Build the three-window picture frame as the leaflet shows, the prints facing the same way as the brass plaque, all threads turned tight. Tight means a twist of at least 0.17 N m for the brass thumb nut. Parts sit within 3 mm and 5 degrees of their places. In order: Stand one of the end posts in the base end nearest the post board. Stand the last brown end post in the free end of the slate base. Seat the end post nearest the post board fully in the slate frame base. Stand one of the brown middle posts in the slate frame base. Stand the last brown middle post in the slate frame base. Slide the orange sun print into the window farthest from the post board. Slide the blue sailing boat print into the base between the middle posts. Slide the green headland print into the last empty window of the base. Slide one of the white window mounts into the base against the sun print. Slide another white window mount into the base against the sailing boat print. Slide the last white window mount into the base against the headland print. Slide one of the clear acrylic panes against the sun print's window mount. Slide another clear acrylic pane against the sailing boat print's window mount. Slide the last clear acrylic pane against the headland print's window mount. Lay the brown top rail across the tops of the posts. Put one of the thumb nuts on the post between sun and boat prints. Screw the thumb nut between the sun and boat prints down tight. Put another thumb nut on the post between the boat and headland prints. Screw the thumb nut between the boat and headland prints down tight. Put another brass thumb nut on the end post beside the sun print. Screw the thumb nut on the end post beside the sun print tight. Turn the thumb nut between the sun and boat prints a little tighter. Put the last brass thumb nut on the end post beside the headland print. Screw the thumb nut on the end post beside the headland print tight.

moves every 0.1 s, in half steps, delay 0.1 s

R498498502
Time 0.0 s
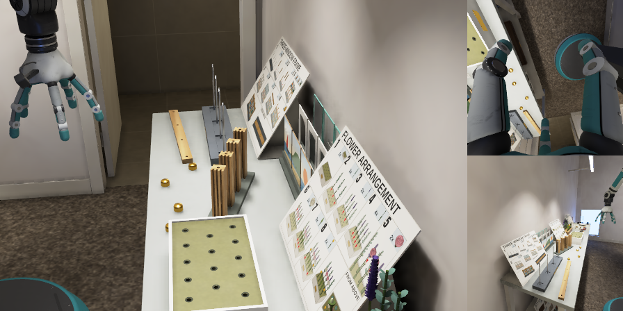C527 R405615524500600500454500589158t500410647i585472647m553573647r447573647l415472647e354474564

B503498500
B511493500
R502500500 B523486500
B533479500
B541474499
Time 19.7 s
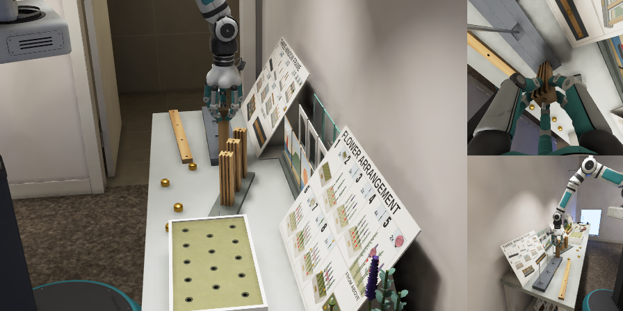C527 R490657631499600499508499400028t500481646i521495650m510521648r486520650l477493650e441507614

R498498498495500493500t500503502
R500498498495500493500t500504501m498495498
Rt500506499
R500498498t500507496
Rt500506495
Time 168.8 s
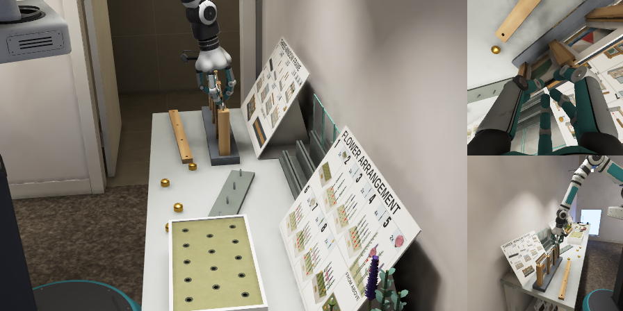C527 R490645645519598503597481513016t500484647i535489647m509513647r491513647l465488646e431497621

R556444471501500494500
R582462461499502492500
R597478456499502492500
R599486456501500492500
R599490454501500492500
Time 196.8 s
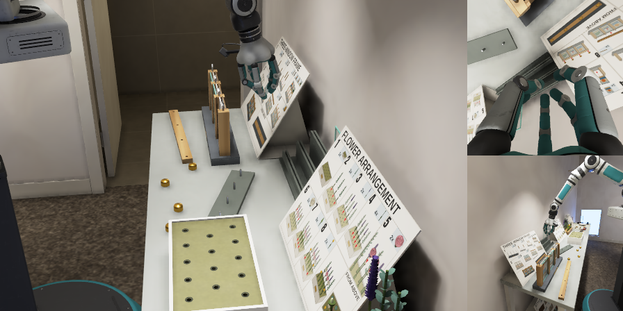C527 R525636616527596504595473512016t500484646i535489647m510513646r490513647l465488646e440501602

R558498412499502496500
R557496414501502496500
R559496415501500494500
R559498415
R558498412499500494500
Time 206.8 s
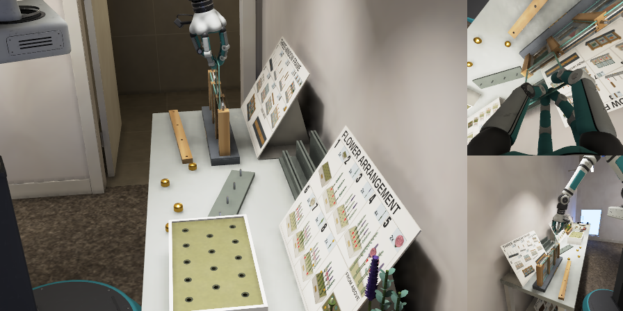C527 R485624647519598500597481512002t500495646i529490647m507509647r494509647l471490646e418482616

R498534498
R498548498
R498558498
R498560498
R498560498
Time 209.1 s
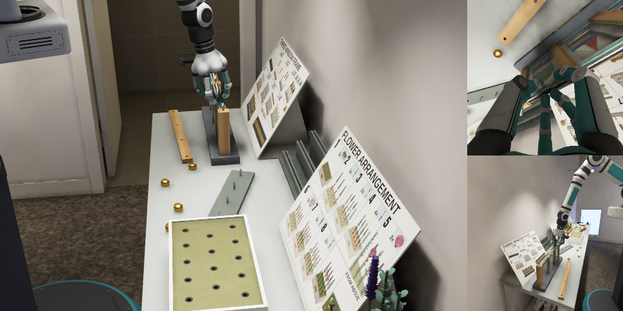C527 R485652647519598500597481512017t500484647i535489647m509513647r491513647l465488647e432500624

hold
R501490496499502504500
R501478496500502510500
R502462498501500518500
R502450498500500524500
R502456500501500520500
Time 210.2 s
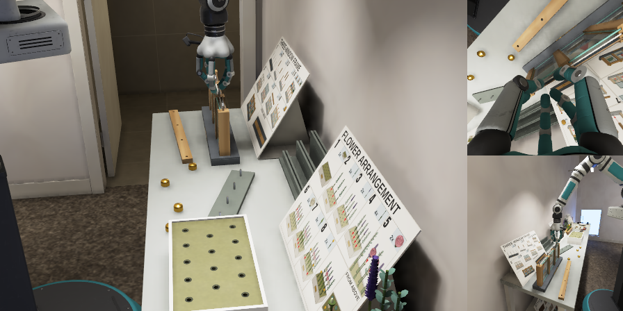C527 R485641647500600500599500511017t500484647i535489647m510513647r491513647l465488647e431496620

Ri501500500
Rt500489504i511497503m506508504r494508504l490497503
Rt500466507i531490505m520528507r479528507l464489504
Rt500446505i555482496m534547504r466546504l439480493
Rt500448498i557481486m534546497r466546497l437480481
Rt500461493i539487484m524532494r477532494
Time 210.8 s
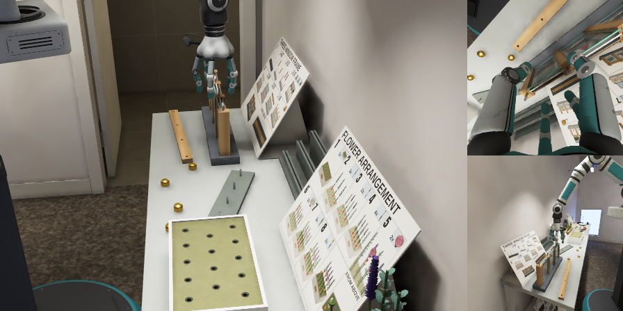C527 R485641647500600500599500511120t500431653i586472647m540555653r460554653l408470644e431496620

Rt500477493i520494488m513518493r487518493l481494487
Ri512496491l493498494
Ri510497492m503504498l496498496
hold
R498498500t500506500m499498500r501499500
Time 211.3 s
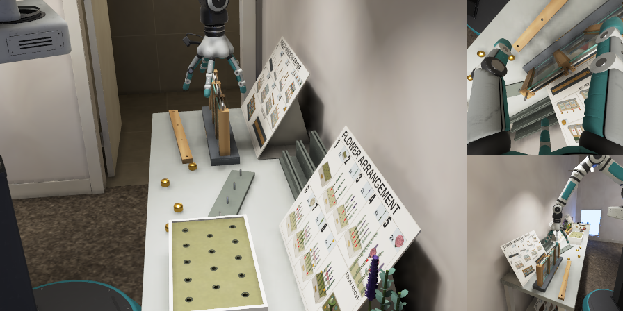C527 R485641647500600500599500511158t500409646i612464630m553573646r448572646l389464630e431496620

R491500505t500510500m496495500r503496500
R480502513500498500500t500511500m495493500r505493500
R463506528t500510500m494492500r506492500
R448508544500498500500t500508500m494492500r506492500
R436510556500498500500t500506500m494492500r506492500
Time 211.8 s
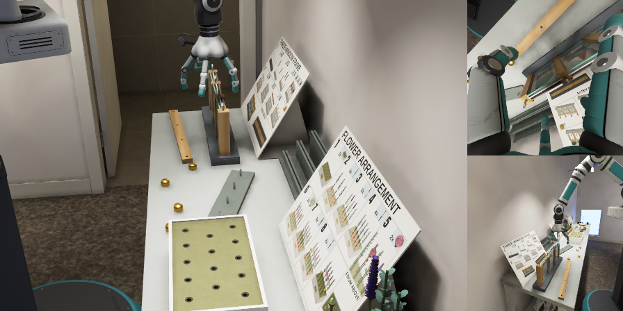C527 R476643655500600500599500513134t500426647i612464630m544561647r456561647l389463630e428495624

R428514563500496500500t500505500m494491500r506491500
R426520562500496500500t500505500m494491500r507491500
R429528561500496500500t500506500m493491500r507491500
R436542554502496500500t500507500m493491500r507491500
R443558547502496500500t500508500m493491500r507491500
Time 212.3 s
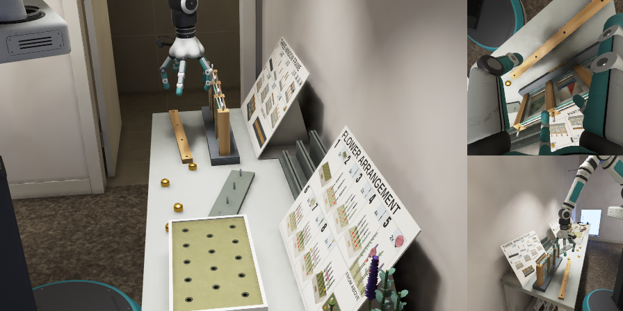C527 R458652671500600500599500516105t500435647i612464630m534548647r466548647l389463630e422498637

R455576535502496500500t500508500m493491500r507490500
R469586525500496500500t500508500m493491500r507490500
R482592511500496502500t500508500m493490500r507490500
R491594505502496500500t500508500m493490500r506491500
R496588499502496500500t500509500m493490500r506491500
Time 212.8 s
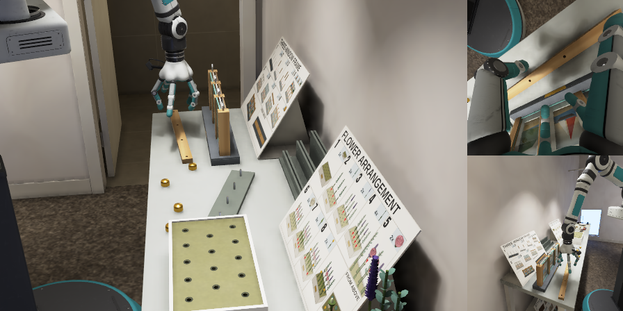C527 R452673676500600499598500519076t500447647i612464630m525535647r475535647l389463630e425517648

R498576498t500510500m497495500r503495500
R500554498t500511500m497496500r503495500
R499532496t500511500
R500512498502498498500t500502499m499498499r501499499
Rt500506498i499500501m496494498r504494498l500501500
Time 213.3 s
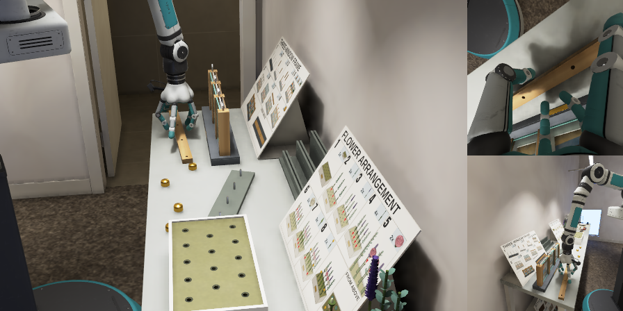C527 R452687676500600500598500521056t500461647i612464630m520528647r480528647l389463630e428528651

Rt500502500i500500499m500499500r501500500l499500499
Rt500503501
R498500498t500499501m501501501r499501501
R498504498t500506498i501500499m497496498r503496498l499499499
R500512498500502500500t500502500i504499496m500501500r499501500l496499497
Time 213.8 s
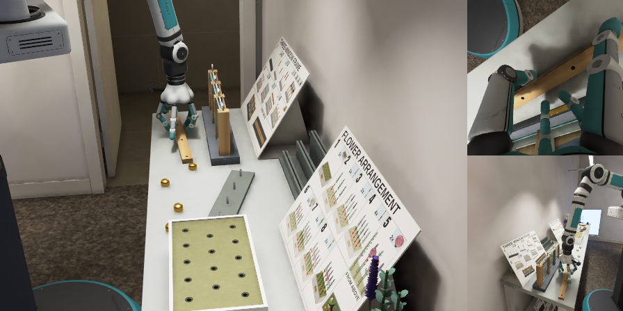C527 R452687676500600500598500521050t500465646i609465633m519526646r481526646l390464632e428529651

R500518498i504499496l497499497
R500522498t500499501
R498520498
R498514498
R500508498
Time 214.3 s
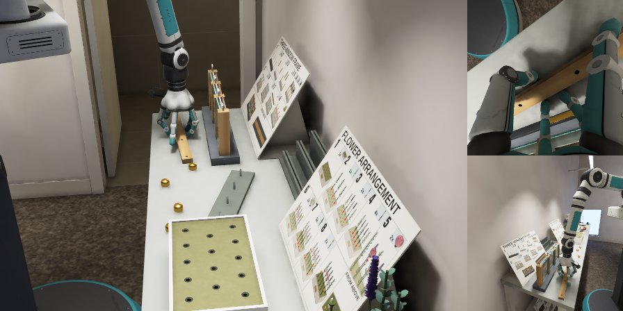C527 R452693676500600500598500521052t500466647i609465633m520527647r480528646l389464631e428534652

hold
hold
R498496498
Rt500502500m499499500r501499500
Rt500505500m497496500r503496500
Rt500505500
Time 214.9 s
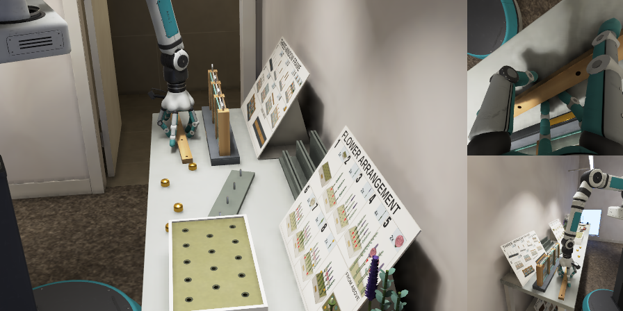C527 R452693676500600500598500521050t500467647i609465633m519527647r480527646l389464631e428534652

Rt500505500m497496500r503496500
Rt500505500m497496500r503496500
Rt500505500m497496500r503496500
Rt500505500m497496500r503496500
Rt500505500m499498500r503496500
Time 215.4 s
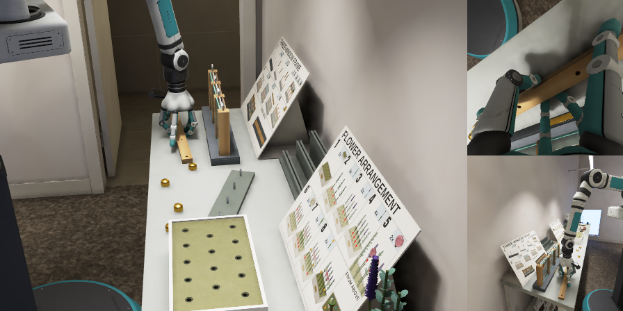C527 R452693676500600500598500521036t500475647i609465633m515521647r485521647l389464631e428534652

Rt500505498m497496498r502496498l499500499
Rt500513493i501499499m493489494r507490494l501500501
Rt500521487i498500501m489483489r511484489l504501504
Rt500522486i496501504m489482489r511483489l506502505
Rt500522486i495502504m490482489r509482490l507502506
Rt500522487i496501503r507482491l506502505
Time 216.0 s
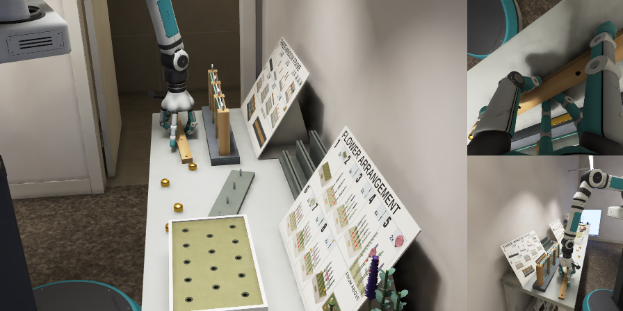C527 R452693676500600500598500521029t500478646i604466637m511520646r489520645l395466636e428534652

Ri496501503m492482490l506502504
Rm493481490r506482491l503501502
hold
Ri505499496
Ri505499496
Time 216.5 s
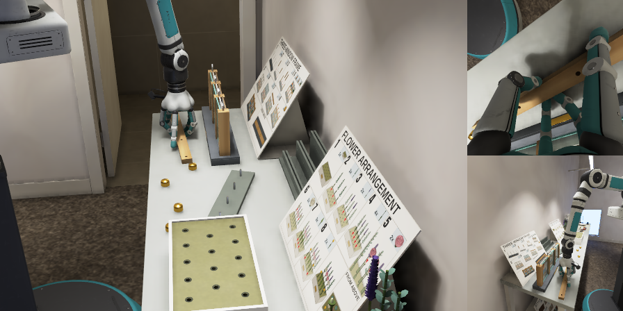C527 R452693676500600500598500521029t500478646i601467639m511520645r489519645l403468642e428534652

Rl497499498
Ri505498496
hold
hold
Ri505499496
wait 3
R498486498
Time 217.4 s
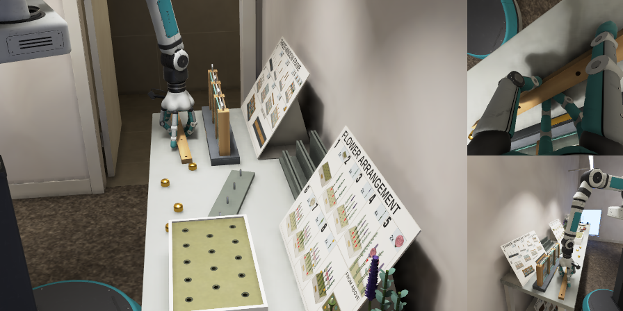C527 R452693676500600500598500521029t500478646i607466635m511520645r489519645l401468641e428534652

R498470498
R500448498
R500430498500502500500
R500418498
R503412496500502502500
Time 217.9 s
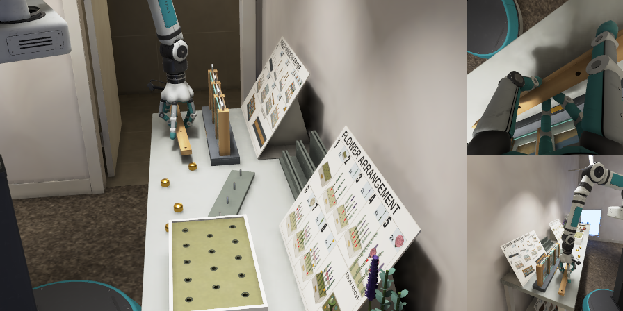C527 R452679676500600500598500520029t500478646i607466635m511520645r489519645l401468641e426521649

R511412496502504502500
R521412497
R533418498500504500500
R543422497
R555430497500504502500
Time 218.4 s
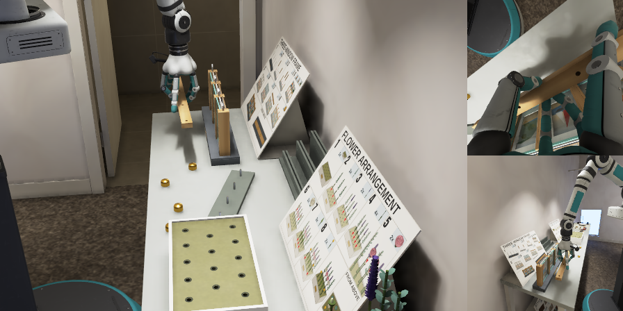C527 R458659676500600501599500517029t500478646i607466635m511520645r489519645l401468641e423505641

R561436498
R567442497
R571448498500502500500
R574458496500504500500
R570468496500504500500
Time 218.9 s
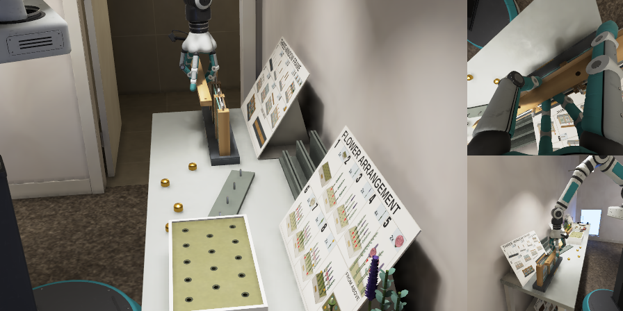C527 R475644676498600501599502514029t500478646i607466635m511519645r489519645l401468641e427502635

R547490496500504500500
R525508496
R509510497
hold
hold
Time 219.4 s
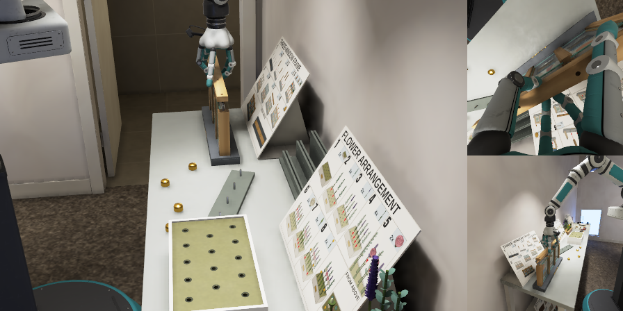C527 R485643676498600500599502512029t500478646i607466635m511519645r489519645l401468641e430505634

hold
hold
hold
R498500498
R500504498
R500506498
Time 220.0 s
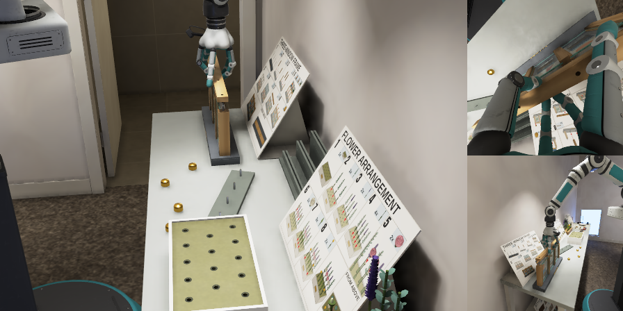C527 R485643676498600501599502512029t500478646i607466635m511519645r489519645l401468641e430506635

R500506498498498498500
R498508498
R498508498
R499508496
R499508496
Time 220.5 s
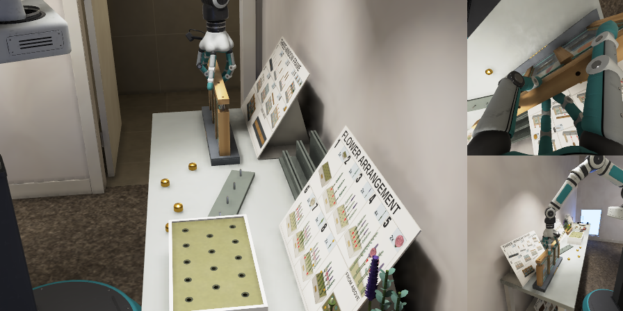C527 R485646676499600500599501513029t500478646i607466635m511519645r489519645l401468641e430508635

R500510498
R500508498
R498508498
R498508498
R498508498
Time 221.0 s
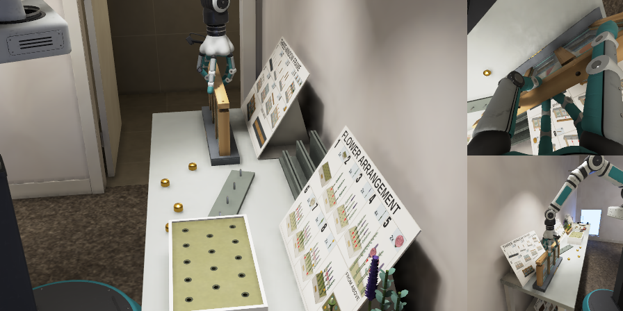C527 R485649676499600500599501513029t500478646i607466635m511519645r489519645l401468641e431510636

R498508498
R498508498
R500506498
hold
hold
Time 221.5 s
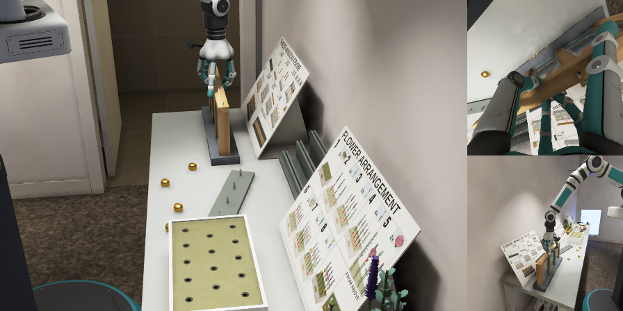C527 R485652676499600500599501513029t500478646i607466635m511519645r489519645l401468641e432511637

R499498496
hold
hold
R498498498
hold
R496498497
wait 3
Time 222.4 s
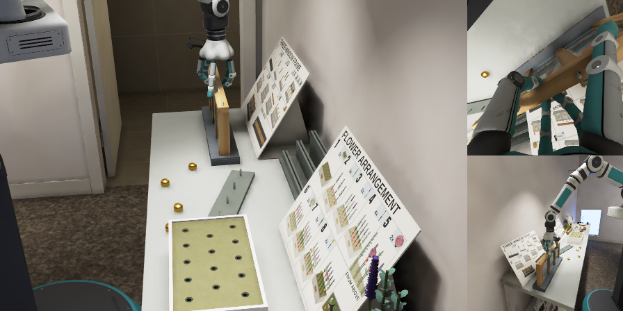C527 R485652676499600500599501513029t500478646i607466635m511520645r489519645l401468641e432511637

R498500498t500516491i503499497m494486492r506487493
Rt500497502i497500502m505501503r494502503l503501502
Rt500468508i491502506m522524508r478524508l507502504
R498500498t500444504i486504509m537546503r463547503l507502504
Rt500448499i489504506m530540500r470541500l509503503
Rt500466494i495502502m521530494r479530494
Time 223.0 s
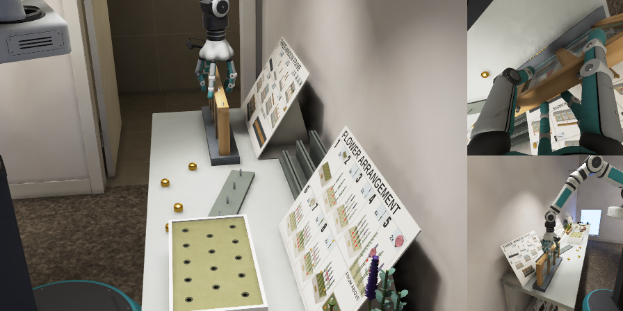C527 R485652676499600500599501513111t500435653i592470645m537550653r462551653l410471646e432512637

Ri500500499m511516495r489516495
Rt500493497l500500499
Rt500496498i504499497m503504498
Rt500497499r500501499
R498496498t500504499i499500498m500499499r501499499l502501500
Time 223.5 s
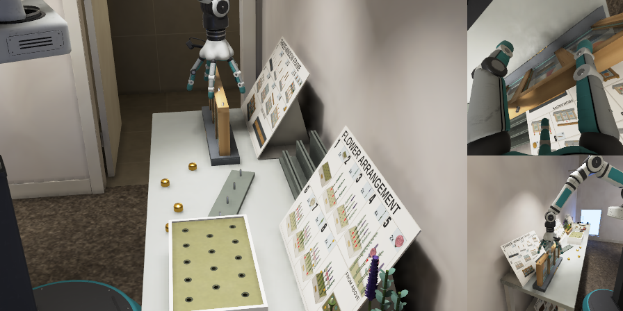C527 R485652676499600500599501513158t500411647i585472649m552572647r447573647l414472646e432511637

R498486498t500510500i495501498m497496500r503496500l505502500
R499474496t500512500i492503498m495494500r505494500l508503500
R494458485500498500500t500510500i492503498m494493500r506492500l509503500
R487452467500494500500t500507500i492503499m494492500r506492500l510503500
R474466439500484500500t500505500i492503500m494492500r506492500l510503500
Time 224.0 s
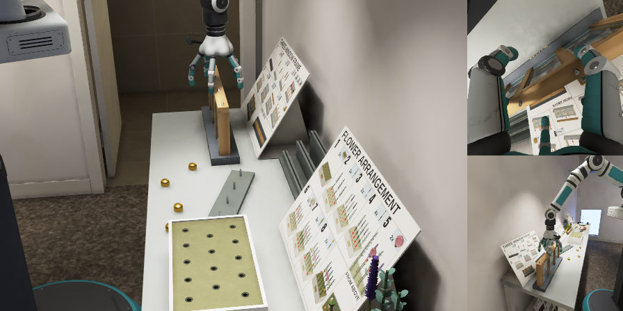C527 R484646674499600500599501514140t500425647i575476647m546564647r454564647l425476647e430505634

R462488414500474500500t500504500i491503500m494491500r506492500l510503500
R458500403500470500500t500504500i490503500m494491500r506491500l510503500
R458504403500468500500t500505500i489503500m494491500r506491500l511504500
R458506403500470500500t500506500i489503500m494491500r506491500l511504500
R458506403500472500500t500507500i489503500m493491500r506491500l511504500
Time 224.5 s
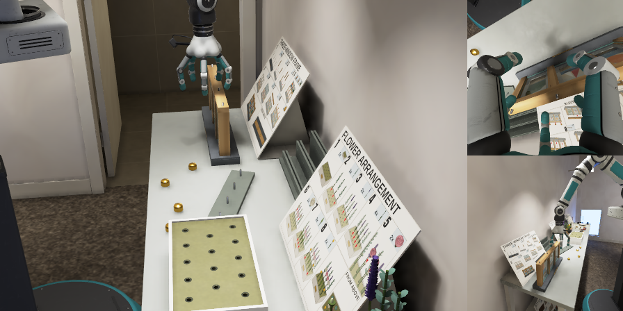C527 R473644649500600500591500541110t500433647i559481647m536550647r464550647l442481647e428494623

R456504403500474500500t500508500i489504500m493491500r507491500l511503500
R456506403500474500500t500508500i489504500m493491500r507491500l511503500
R458506403500474500500t500508500i489504500m493490500r507491500l511503500
R457508405498472500500t500509500i489504500m493490500r507491500l511504500
R457516405498470500500t500510500i489503500m493490500r507490500l511504500
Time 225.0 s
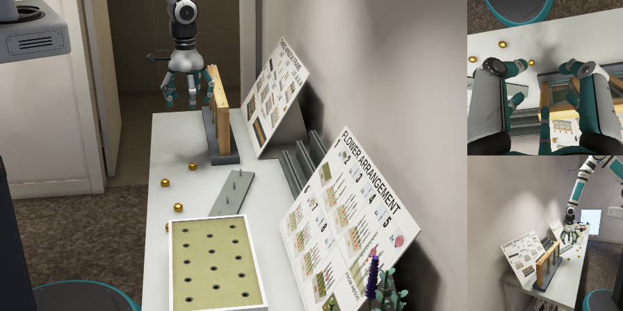C527 R463646626500600501580499560083t500445647i544486647m527537647r473538647l457486647e428488611

R459526408500470500500t500510500i489503500m493491500r507490500l511504500
R460538412500468500500t500510500i489503500m493491500r507490500l511504500
R463548421500466500500t500511500m497495500r504495500l506502500
R472554438498470500500t500511500i494502500m497495500r504495500l506502500
R481554456498474500500t500511500i496502500m498496500r503496500
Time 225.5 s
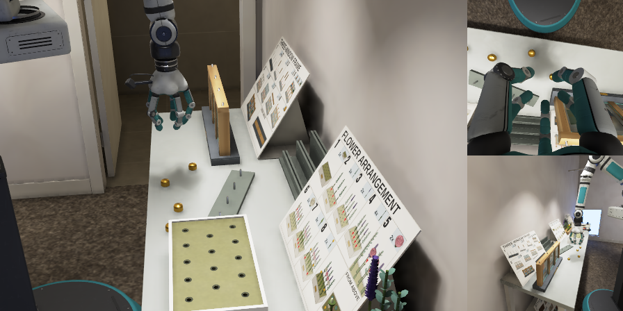C527 R453657602500600501557499582049t500463647i529490647m518525647r482525647l471491647e436494599

R484552465498478500500t500506500
R486544473500484500500t500506499r501498499
R491534484500488500500i495501498m497496498r503496498l504501498
R495530491502490500500t500501500i499500500m499500500r500500499l500500499
R495530493500490500500t500502500m500501500
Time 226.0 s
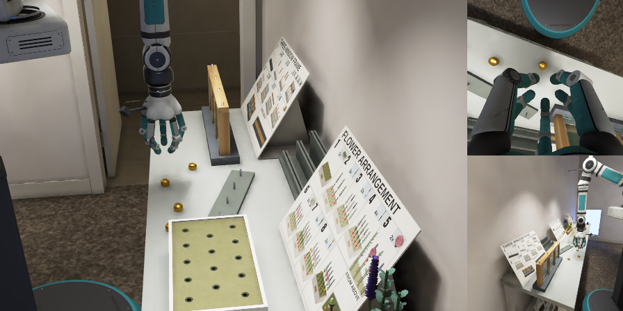C527 R450668597500600500545500589036t500472646i524492646m515520646r485520646l476492646e444505596

R495530491500492500500t500501500
R495530491500492498500i501500500l499500501
R495546493500488498500
R497566493500482500500
R499562496500484500500
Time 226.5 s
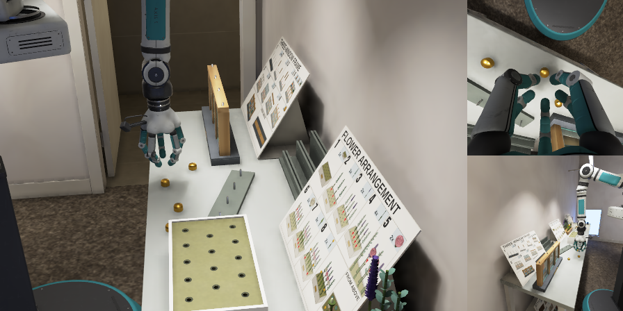C527 R449679595500600501536500593038t500473646i525492647m516522647r484522646l474492647e450517594

R498542498500490500500
R496520499500494500500
hold
hold
hold
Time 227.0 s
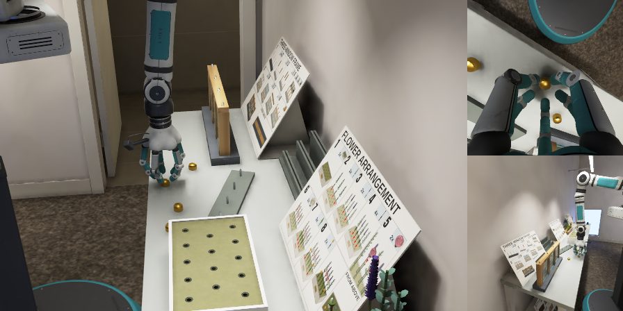C527 R449687594500600500529500596038t500473646i526492647m516522647r484522646l474492647e452523594

hold
R500498500
hold
R500498502
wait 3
R497506495
R497512495500500498500
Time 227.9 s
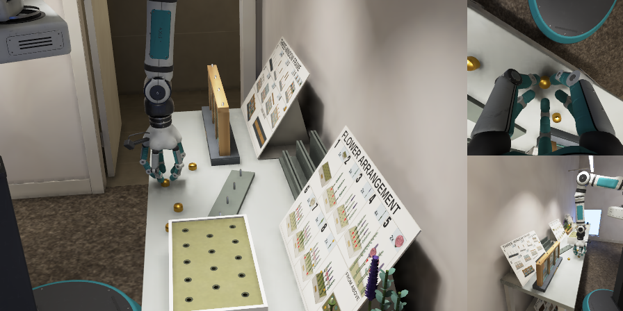C527 R449687595500600500529500596038t500473646i526492647m516522647r484522646l474492647e452523594

R496520497
R498522498
R498522498
R500516500
R498508500
